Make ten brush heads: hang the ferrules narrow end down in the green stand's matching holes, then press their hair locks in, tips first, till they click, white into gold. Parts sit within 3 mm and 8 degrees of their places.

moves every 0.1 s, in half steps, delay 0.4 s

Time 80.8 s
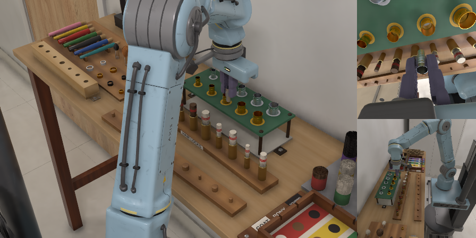C536 R519656498500600500563500423013e492579426

R502528552
R502526527
R502516511
hold
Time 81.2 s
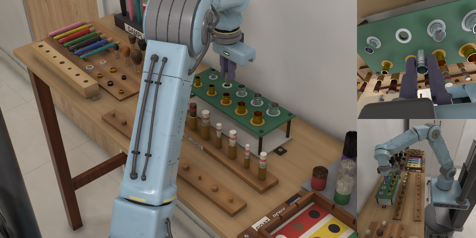C536 R520660519500600500563500423013e497589444

hold
hold
hold
R500502498
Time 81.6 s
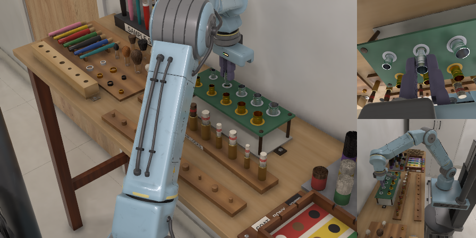C536 R520664522500600500563500423013e498592447

R500504498
R500506498
R500510500
R500512500
R500500500
hold
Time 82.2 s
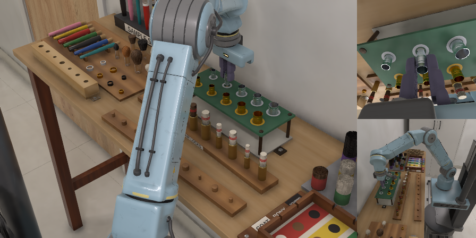C536 R520665522500600500563500423013e498592447

hold
hold
hold
hold
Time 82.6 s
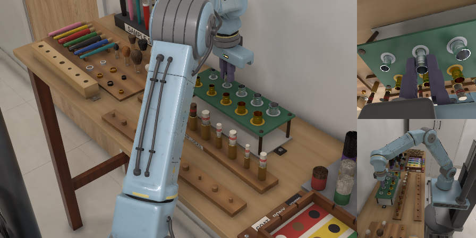C536 R520665522500600500563500423013e498592447

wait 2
R500502500
hold
R500502502
hold
R500502502
R500502502
hold
R500506500
R500510500
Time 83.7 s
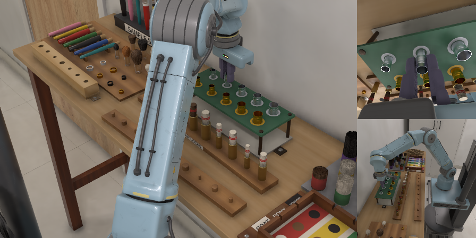C536 R520665522500600500563500423013e498592447

R500512500
R500512498
R500510498
hold
hold
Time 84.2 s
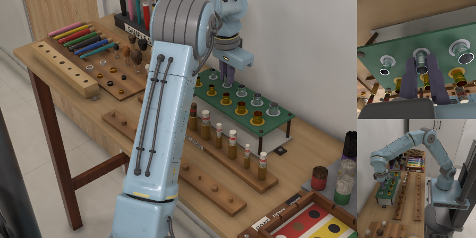C536 R520668522500600500563500423013e498592448

hold
R500500500500500500510
R500500500500500500506
hold
hold
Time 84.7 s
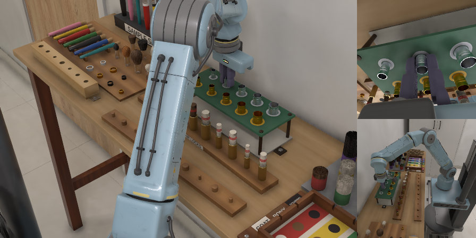C536 R520669522500600500563500423013e498593448

hold
hold
R500476502
R495450503
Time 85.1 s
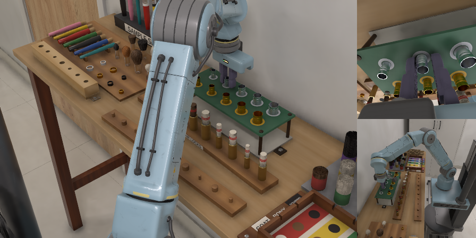C536 R520669522500600500563500423019e498593448

R478432507
R456434512
R428456518
R406488523
R397510527
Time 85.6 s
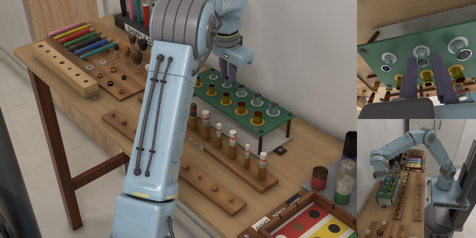C536 R518660523500600500563500423019e496591446

R397518525
R397524525
R399528526
R408530523
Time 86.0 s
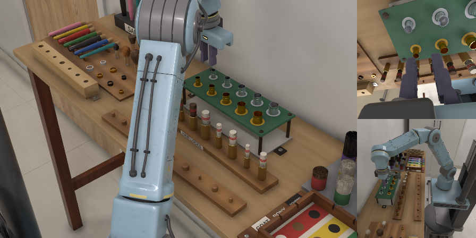C536 R503654526500600500563500423019e488590448

R424528519
R445524514
R463520508
R485512505
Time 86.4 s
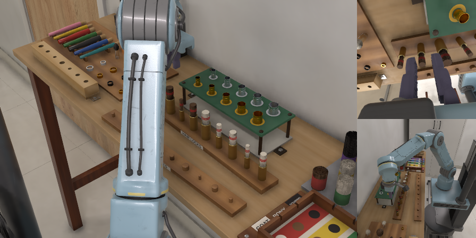C536 R478660532500600500563500423019e480593452

hold
hold
hold
R500512498
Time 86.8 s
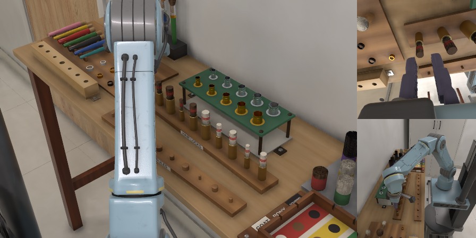C536 R470665533500600500563500423019e476595455

R500524498
R502524499
R502514499
R502506499
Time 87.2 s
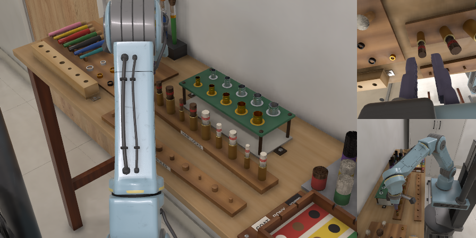C536 R470666533500600500563500423019e476595455

hold
R500502500
R500502500500500500490
hold
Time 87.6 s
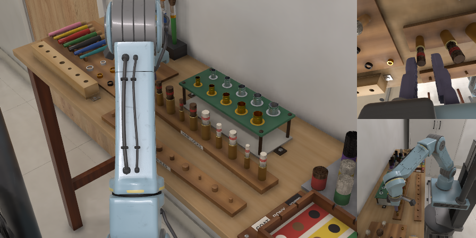C536 R470669533500600500563500423019e476595455

hold
R500500500500500500497
hold
R500500500500500500497
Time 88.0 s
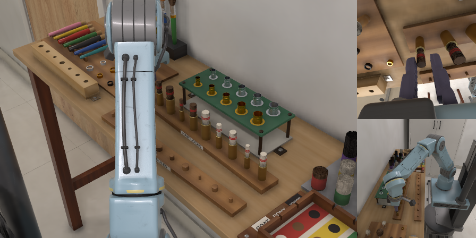C536 R470670533500600500563500423011e476595455

hold
hold
R500478500
R500452500
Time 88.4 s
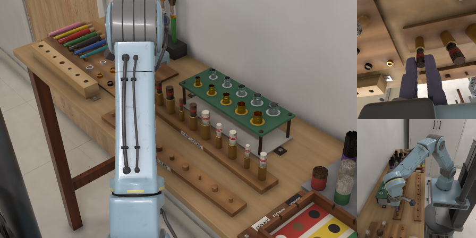C536 R470670533500600500563500423011e476595455

R500426500
R504420499
R535436492
R568460483
R589478478
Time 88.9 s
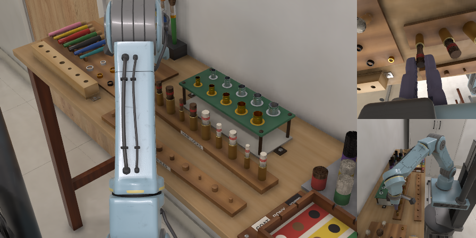C536 R470660533500600500563500423011e476594454

R589488478
R592490477
R592492477
R594494477
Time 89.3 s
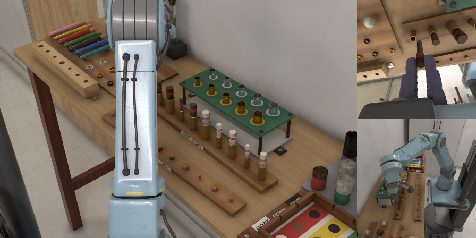C536 R480650531500600500563500423011e481591450

R591496478
R583498479
R574500481
R555504486
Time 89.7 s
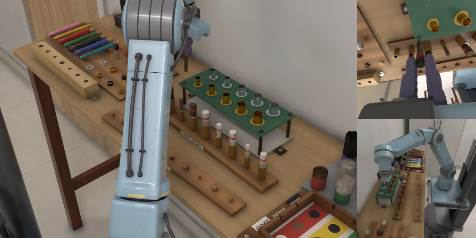C536 R503648526500600500563500423011e489589446

R535508492
R515506495
R504502499
hold
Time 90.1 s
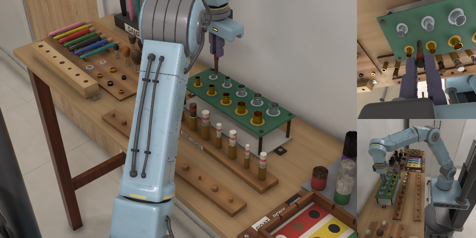C536 R517648523500600500563500423011e495589445

hold
R500508500
R500516500
R500532500
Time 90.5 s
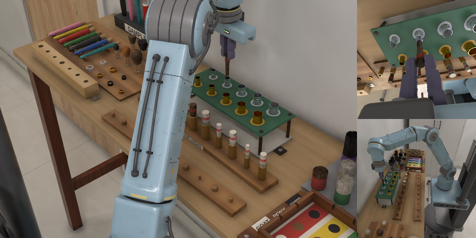C536 R520649522500600500563500423011e496590445

R498544500
R500546500
R500544500
R500534500
R500524500
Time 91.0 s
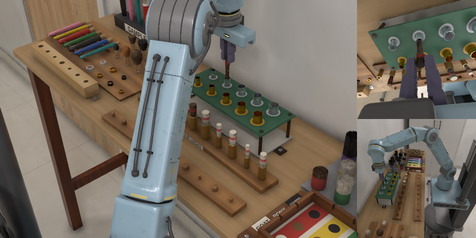C536 R520654522500600500563500423011e497590445

R500514500
R500506500
hold
R500500500
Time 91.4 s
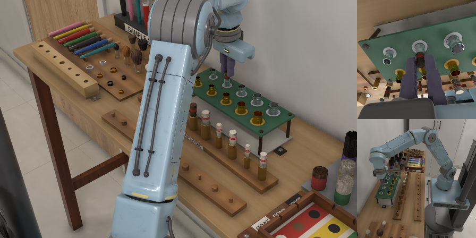C536 R520663522500600500563500423011e497591447

hold
hold
R500500500500500500505
hold
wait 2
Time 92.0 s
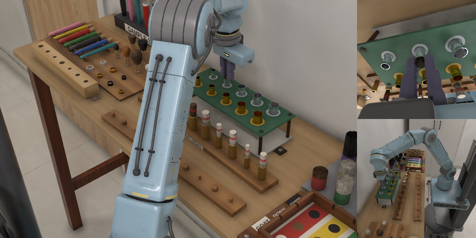C536 R520664522500600500563500423011e497592447

R500496500
R500488502
R503486497
R509490488
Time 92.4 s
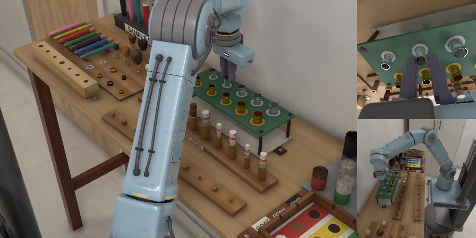C536 R520664522500600500563500423016e497592447

R510498486
R506508493
R500514498
R500514500
